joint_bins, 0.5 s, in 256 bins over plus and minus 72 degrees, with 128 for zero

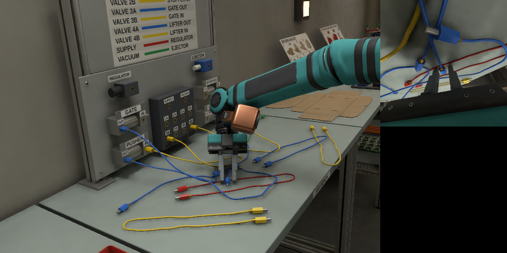R joints -21 12 100 27 94 -136, 592 311 16, -54 29 -79, -47 -88 0, 23. Camera -236 702 472, 90 -31 -31, -35 -93 -7

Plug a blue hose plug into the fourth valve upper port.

128 128 128 129 128 128 0
